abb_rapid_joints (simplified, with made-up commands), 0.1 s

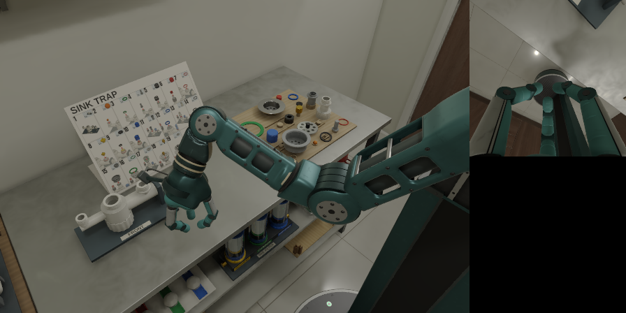R joints 62 28 89 37 -98 123, 358 -381 190, 0 0 -100, -99 -12 0, 21, tips 0 -19 152, 16 9 152, -16 9 152. Torso joints 782. Base. Camera 549 22 783, -45 -58 -68, -78 63 -2
MoveAbsJ [61.7,28.3,89.0,37.1,-98.2,123.0], v10, fine, tool0;
g_MoveTo 20.5;
Set_thumb [0.0,-18.8,152.0];
Set_index [16.1,9.3,152.4];
Set_middle [-15.8,9.1,152.0];
Set_torso [781.9];
Set_base [0.0,0.0,0.0];

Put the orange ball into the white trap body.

MoveAbsJ [61.7,28.3,88.8,37.1,-98.1,123.0], v60, fine, tool0;
g_MoveTo 21.0;
Set_thumb [0.0,-18.9,152.0];
Set_index [16.4,9.7,152.1];
Set_middle [-16.0,9.5,152.1];
Set_base [3.4,0.0,-1.6];
